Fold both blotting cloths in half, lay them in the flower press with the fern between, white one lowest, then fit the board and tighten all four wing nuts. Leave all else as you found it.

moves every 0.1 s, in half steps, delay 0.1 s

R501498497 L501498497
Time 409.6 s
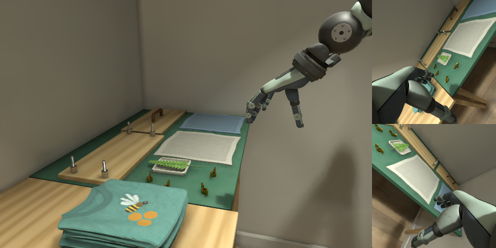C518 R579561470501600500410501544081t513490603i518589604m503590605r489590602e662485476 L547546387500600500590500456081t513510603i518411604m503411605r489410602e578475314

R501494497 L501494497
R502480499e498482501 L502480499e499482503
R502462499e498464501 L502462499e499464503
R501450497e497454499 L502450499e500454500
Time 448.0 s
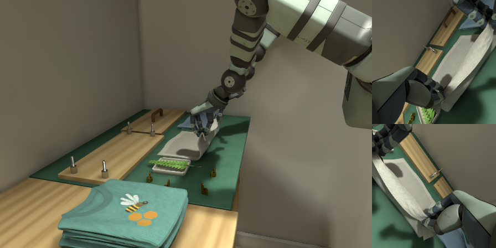C518 R519574496497600501403497523001t513523604i518536603m503536604r490538602e590471486 L504574456498600500589502455001t514474605i519459605m502460606r489462603e534483393

R414542533 L414540533
R423560529 L423558528
R433562526 L432562524
R450554521 L449554517
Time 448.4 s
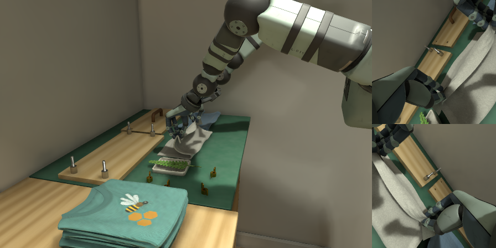C518 R504584502498600501403498523001t513523604i518536603m503536604r490538602e580489489 L488584461498600500589501455001t514474605i519459605m502460606r489462603e531495399

R469540514 L468540511
R487520504501498502500t501513496i499499499m500502500r499505500 L487520504503500501500t500487496i498505498m501501498r500495500
R498504501t500505499i500512502m500513501r499512500 L498504501t499497498i499493500m501490499r499484502
Rt500498500i500515501m500517501r500518500 Lt499505500i499485501m500486500r499484501
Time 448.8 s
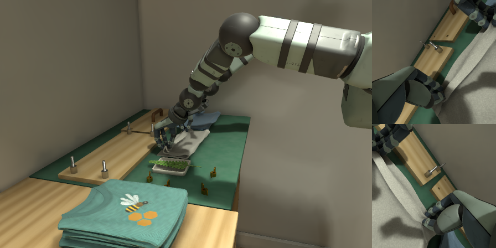C518 R497591504497600501403497522002t513524604i517538604m503538604r489540602e577497490 L482592463498600501589502455002t514473604i519459605m502459606r489459603e530501402

R502498499t500496500i500519501m500515500r500513500 L502500499t499507500i499482500m501484499r500486499
Rt500494501i500514500m501512500r501509500 Lt499508501
Rt500497500i500507500r501505500 Lt500504500i499495499r501495499
Ri500502500
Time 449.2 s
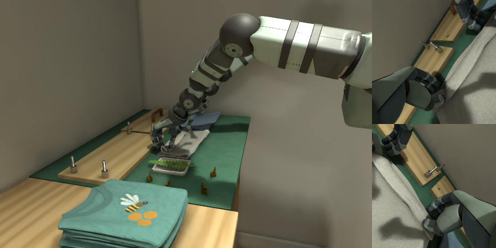C518 R497591505497600501403497522023t513521604i518557605m503556605r489556602e577497490 L482592463498600501589502455024t513479604i518441606m503443605r489443602e530501402

R504494499t500499500r500502500 L504494499t500502500
R506478498t500496500i500504500m500504500r500504500 L506478498t500506500i500497500m500497500r500496500
R509458497t500498500i500502500m500502500r500503500 L511458496t500504500i500497500m500498500r500498500
R525436492t500495500i500505500m500505500r500505500 L524438490t500505500i500495500m500495500r500495500
